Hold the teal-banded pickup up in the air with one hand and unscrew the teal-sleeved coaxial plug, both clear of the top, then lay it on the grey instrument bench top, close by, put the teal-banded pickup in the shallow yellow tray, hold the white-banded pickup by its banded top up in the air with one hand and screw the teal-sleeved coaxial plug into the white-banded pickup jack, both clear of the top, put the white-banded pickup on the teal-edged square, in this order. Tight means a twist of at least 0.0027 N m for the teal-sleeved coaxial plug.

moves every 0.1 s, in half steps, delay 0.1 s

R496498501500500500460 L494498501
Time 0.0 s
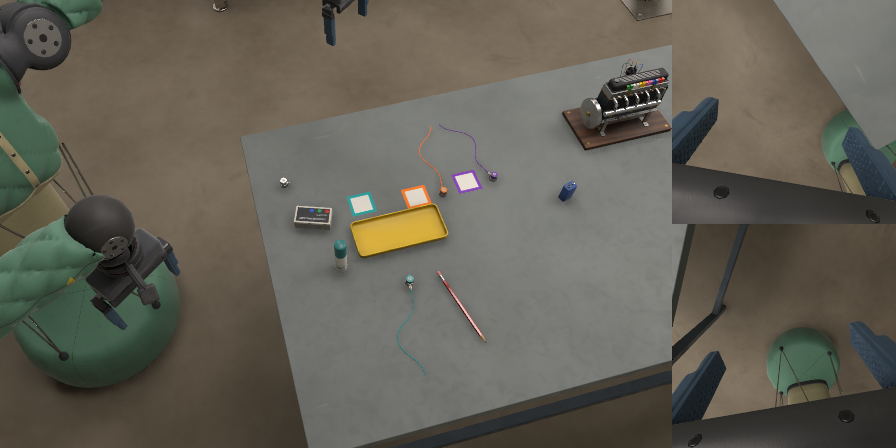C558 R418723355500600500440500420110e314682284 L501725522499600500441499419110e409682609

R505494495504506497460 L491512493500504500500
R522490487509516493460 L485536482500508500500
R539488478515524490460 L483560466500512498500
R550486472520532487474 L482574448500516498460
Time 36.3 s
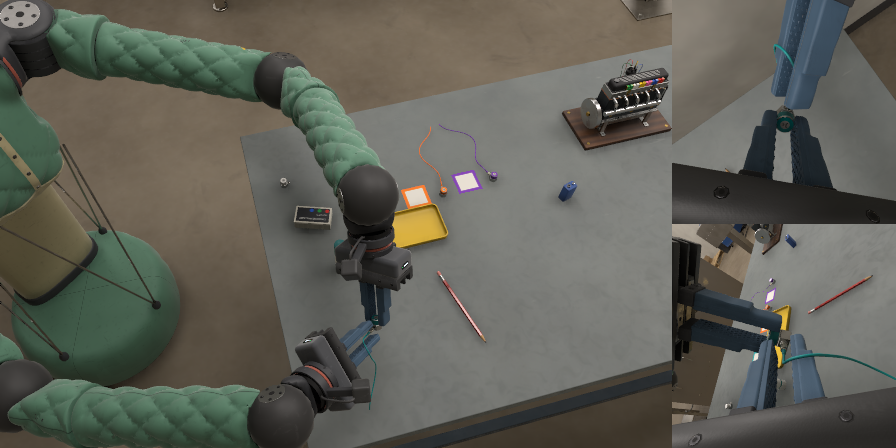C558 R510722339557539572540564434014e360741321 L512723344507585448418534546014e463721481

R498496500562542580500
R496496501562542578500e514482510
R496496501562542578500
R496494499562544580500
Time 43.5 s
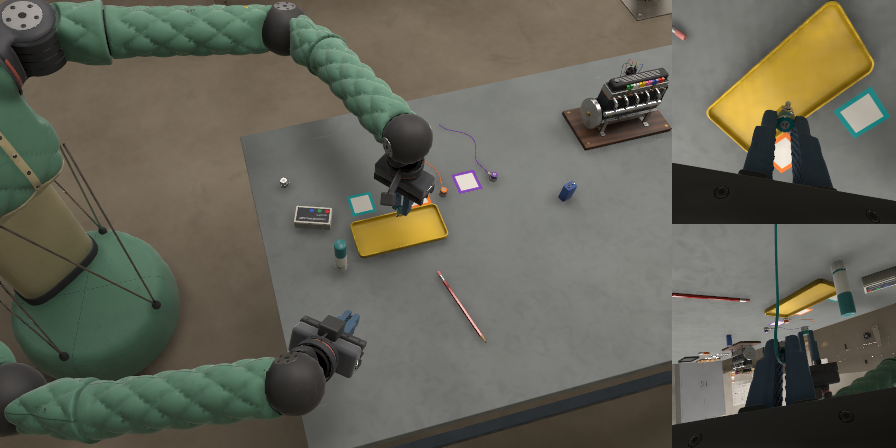C558 R502743355535561571409504541005e359739320 L528759420501600499421501562014e462726528

R480580539481476511500 L498530500
R480582531483480509500 L498514500
R481580525487484506500
R483570519492490503500e519518530 L496496499
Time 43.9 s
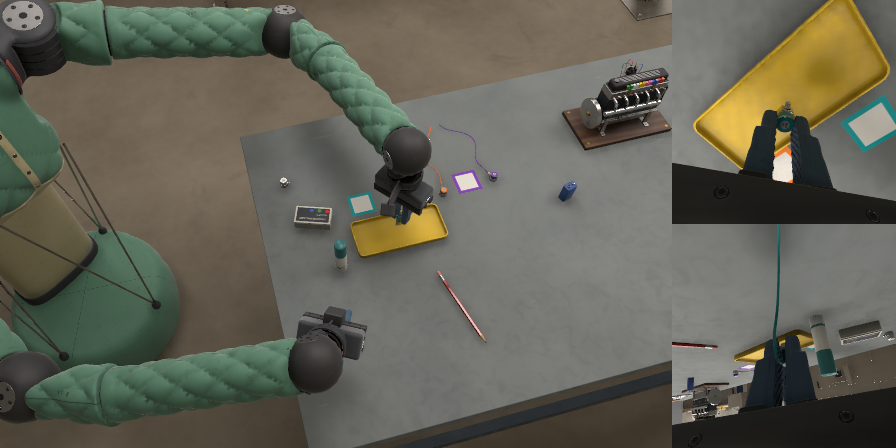C558 R498763364517573566403501523005e362743326 L528766420500600499421501562014e462729528

R486558516e511518521
R490544512
R491532507
R495514505
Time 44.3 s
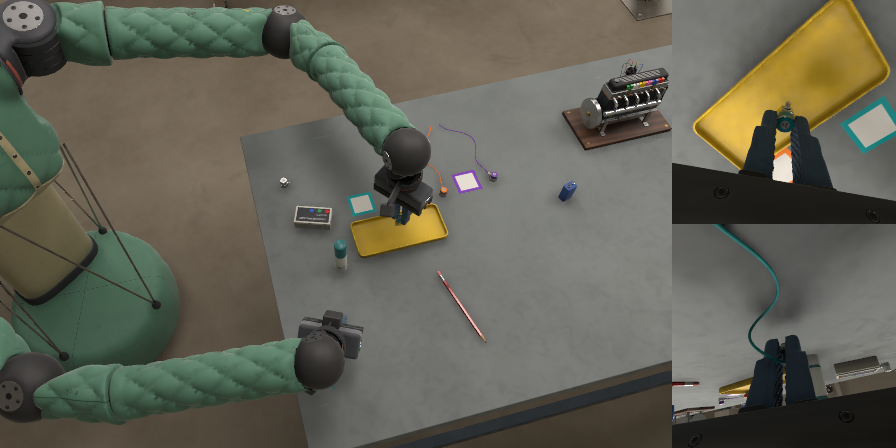C558 R496774367514575565402501520005e361747326 L528766420500600499421501562014e462729528

R496502501500500500515
hold
R496496501
hold
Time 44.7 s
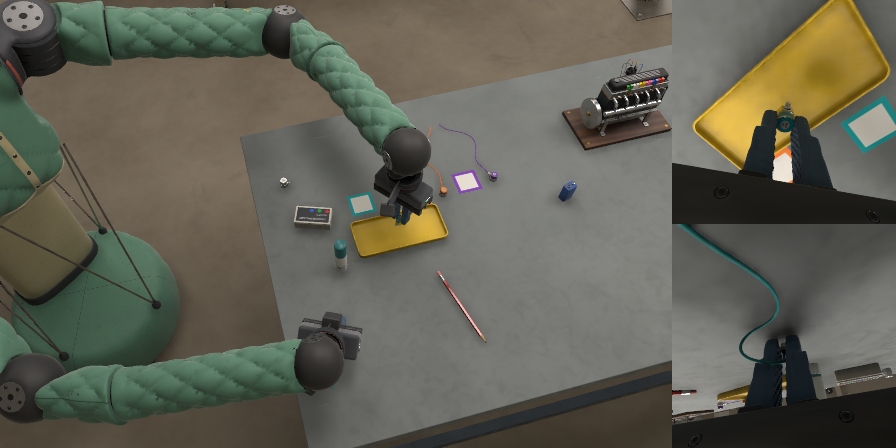C558 R495777367514575565402500520015e361748326 L528766420500600499421501562014e462729528

hold
R498486498492496499500
R498476498479492497510
R496472501463484495500
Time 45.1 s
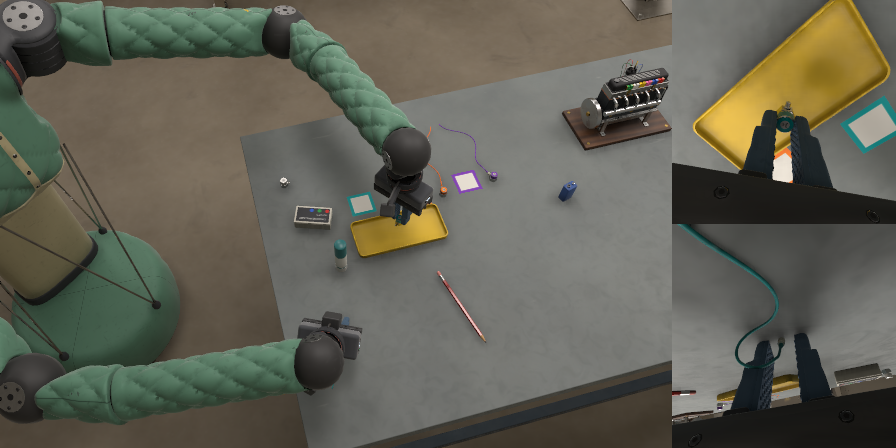C558 R495776367513576564402501519020e361747326 L528767420500600499421501562014e462729528

R496476499451478497500
R498478498447476498500
R497480496445474500500
R499482494448474502500
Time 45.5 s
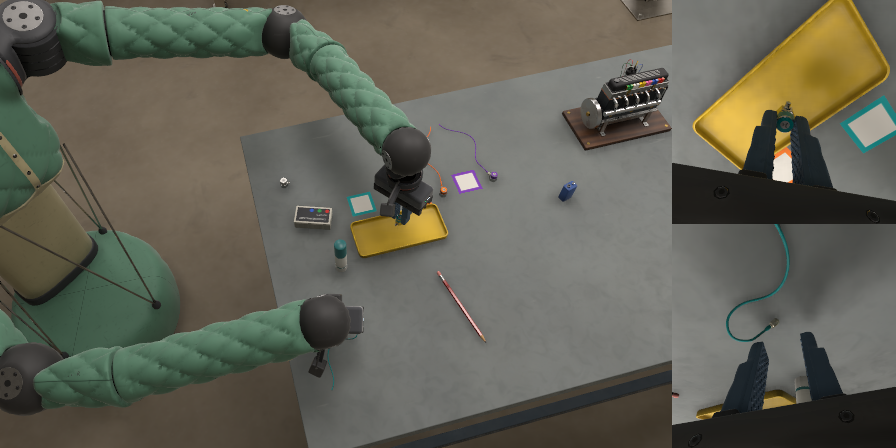C558 R495772367508592539400507504030e366735327 L528766420500600499421501562014e462729528

R499482492454476505500
R497488494464482505500e533456544
R497488494472486504500
R498490498484492502500
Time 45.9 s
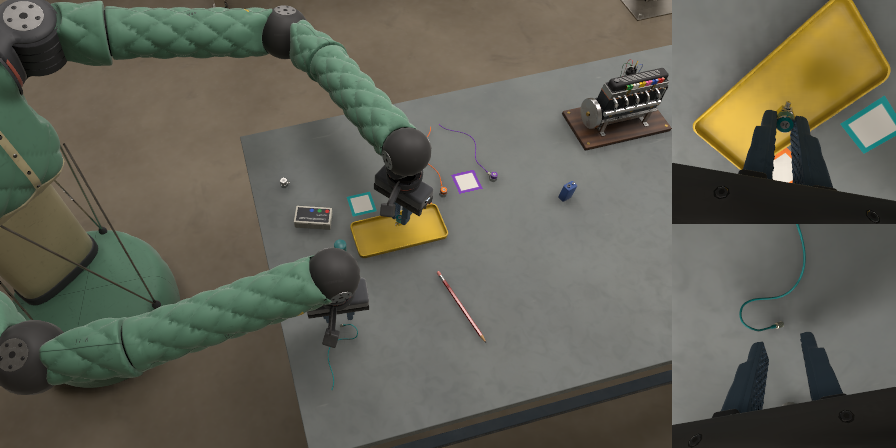C558 R496769365501600504401501484030e372721333 L528766420500600499421501562014e462729528

R496496501
hold
hold
hold
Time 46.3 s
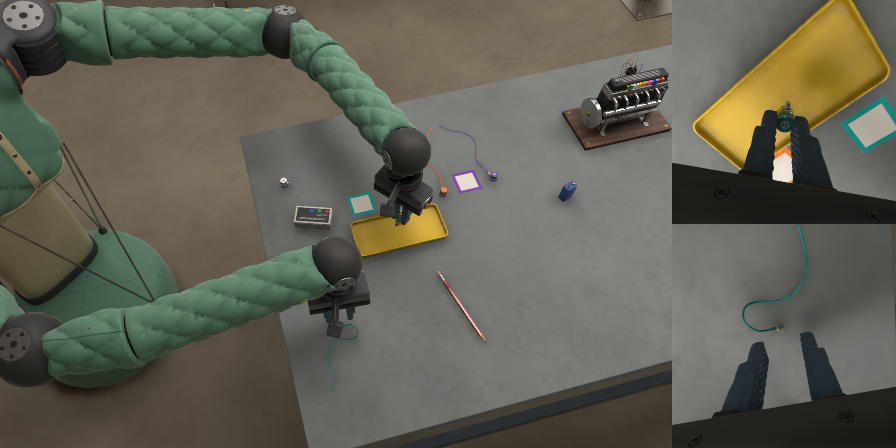C558 R496769365500600500402500481030e372721333 L528767420500600499421501562014e462729528

hold
R496496501
R496496503
hold
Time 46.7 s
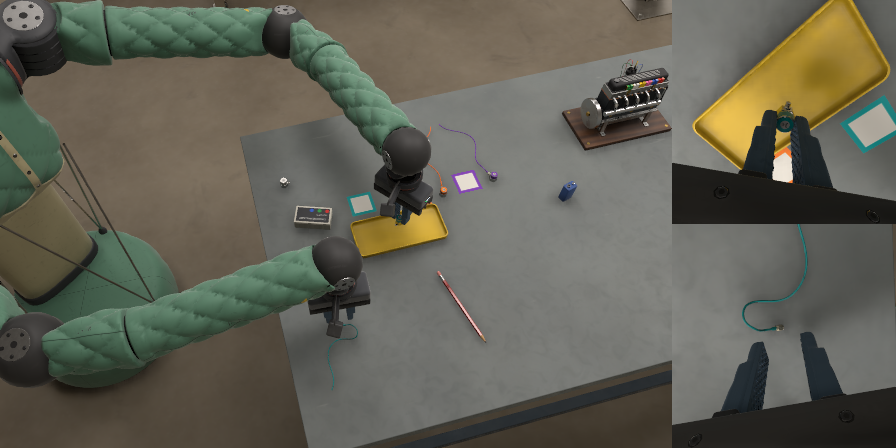C558 R496769365500600500402500481030e372721333 L528766420500600499421501562014e462729528

hold
hold
R498496498500484498500 L498508500
R500496498500468498500 L498522500
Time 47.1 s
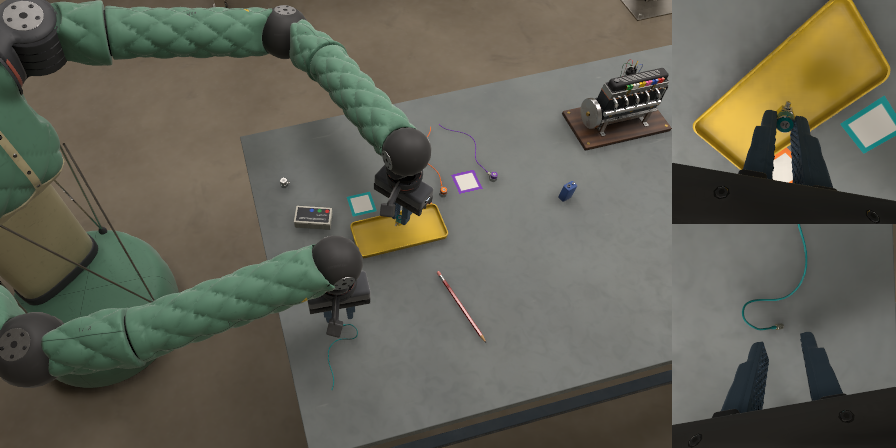C558 R496769366500600500403500477030e372721333 L528767420500600499421501562014e461729528

R501496496500456500500 L498530500
R504496497500448500500 L498526500500500498500
R501496496500442500500e516492526 L496520501
R501496496500440500500 L496514499
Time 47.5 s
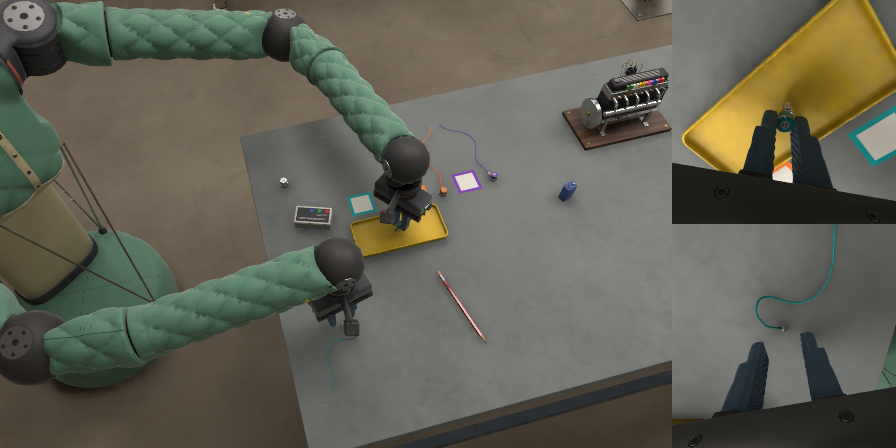C558 R497769365500600500414500448030e373720334 L528773420501600499421501562014e461731528

R501494496500440500500
R502498498500440500500 L498498498500500500516
R502498498500446498500 L498496500
R502496498500452498500
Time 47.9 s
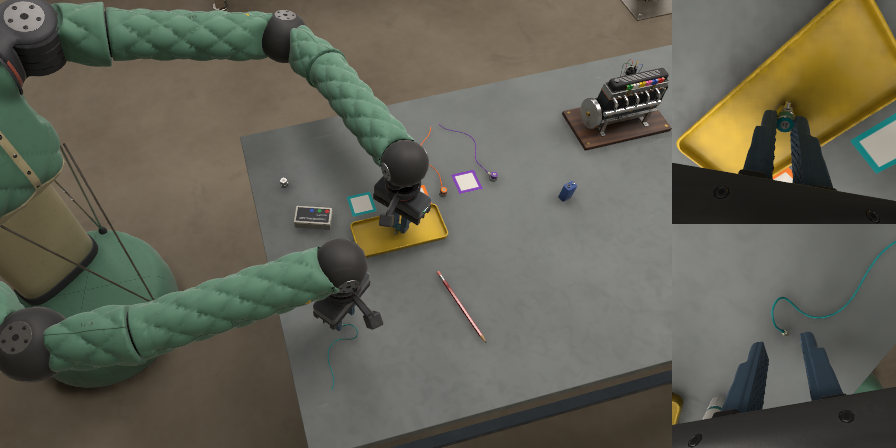C558 R498769364500600500444500417030e373718335 L528775420501600499421501562022e461732528

R500496498500460500500
R500494498500472500500
R498496498500484500500
hold
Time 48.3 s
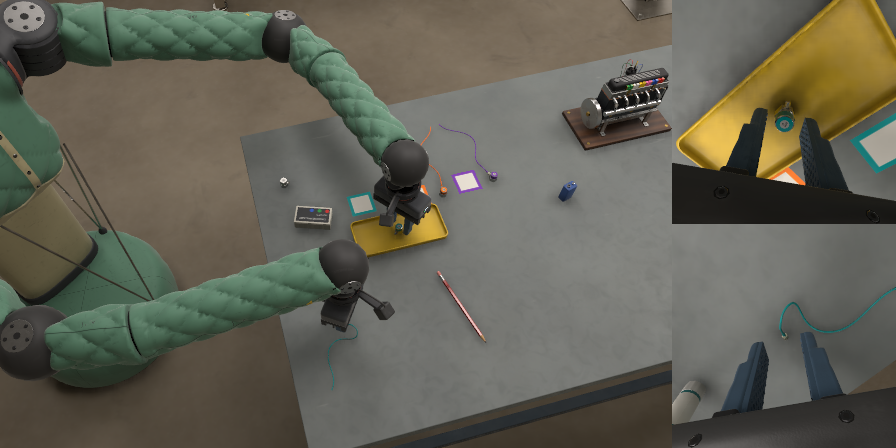C558 R499768364500600500468500405030e374718335 L528775420501600499421501562030e461732529

hold
hold
L496466501500496500500
L496434501500488500500
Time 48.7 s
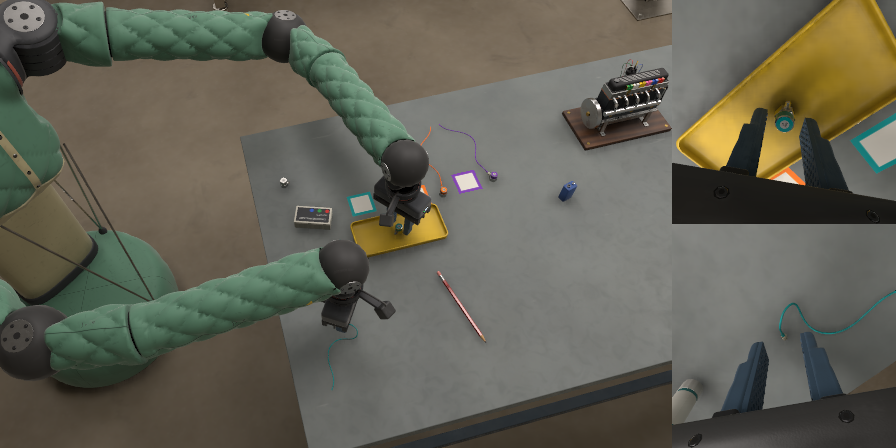C558 R499768364500600500468500405030e374718335 L528775420501600499421501562030e461732529

L490408503500460500500e508468485
L479396507500428500515e508468487
L456398519500412500500
L434418530500408502500
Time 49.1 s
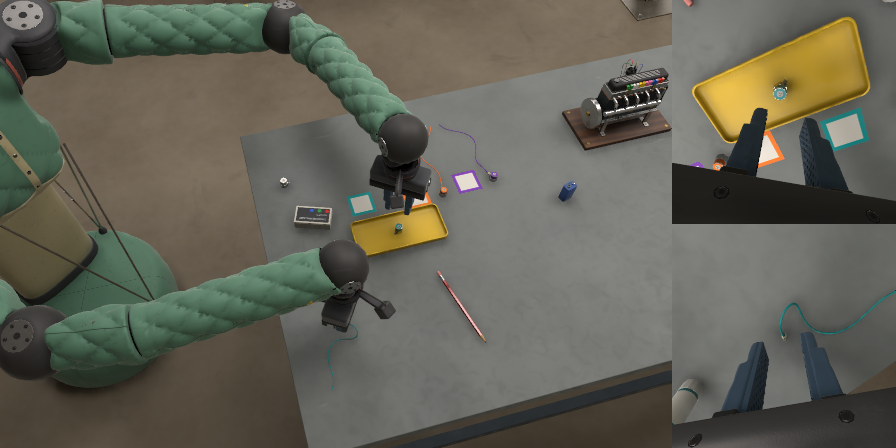C558 R498768364500600500468500405030e374718335 L525756422501600499404501529032e462726529

L415448543498408502500
R498496502 L402472547498410502500e482510559
L396488550500408502500e479510564
L394494548500408502500e477508564
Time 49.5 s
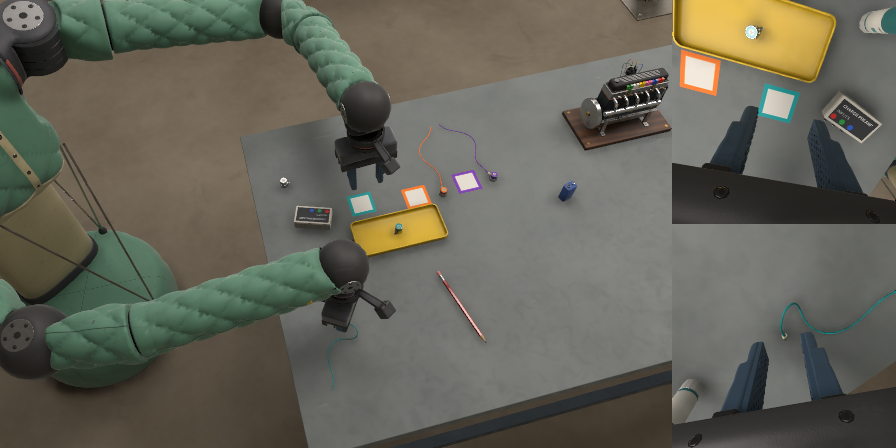C558 R499768364500600500468500405030e374718336 L507746431501600499407501463045e459725541

L392500548500408502500
R496496499 L394498550498410502500
R496496499 L394500550498410502500
L394504550499408504500
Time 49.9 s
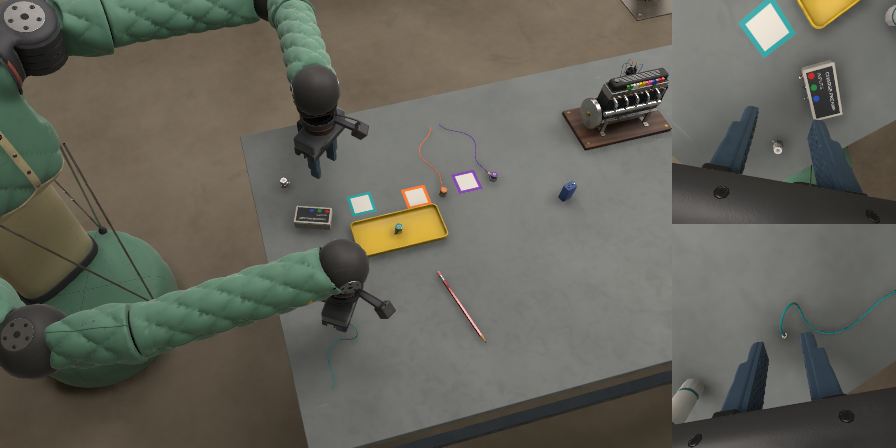C558 R499768364500600500468500405030e374718336 L486746441502600499451500413045e453725556

L396518548501408504500
L405536544500412502500e468498557
L428558533500424502500e472502545
L455572521498440502500
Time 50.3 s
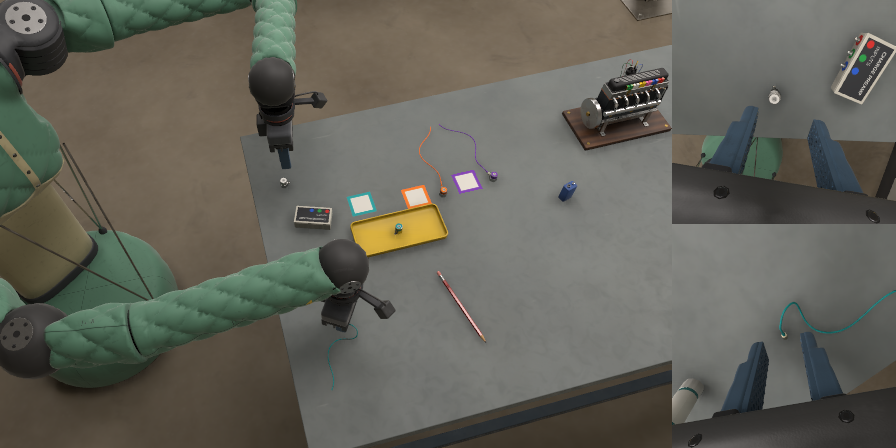C558 R498768364500600500468500405030e374718336 L464753452501600500520500402045e444724573

L479572507500466502500
L492556503
L496532499
L496508501
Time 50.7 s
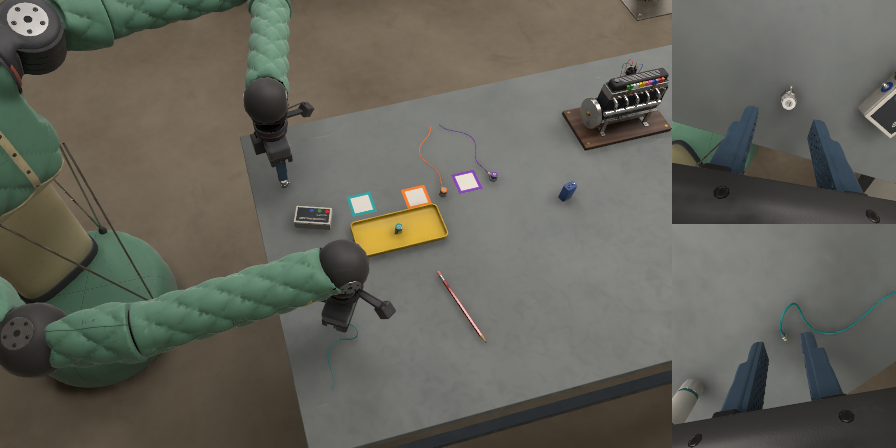C558 R499769364500600500468500405030e374718336 L462765453500600501535501406045e442727576

hold
hold
R496512501500498500490 L497512496498500500487
R498528500e512512525 L499526492498498500500
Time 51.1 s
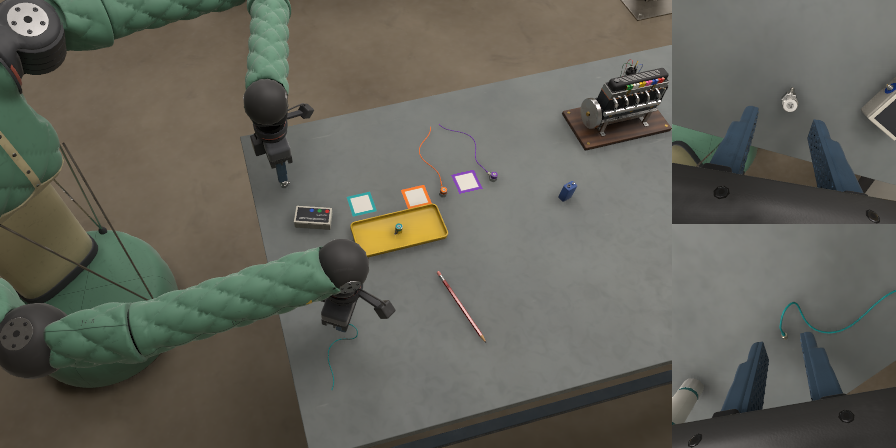C558 R498768364500600500468500405030e374718336 L462766453500600500535500406045e442727576

R498536500500496498500 L501532494
R498530500 L501530494
R496526501 L498524498
R496516501 L496518501
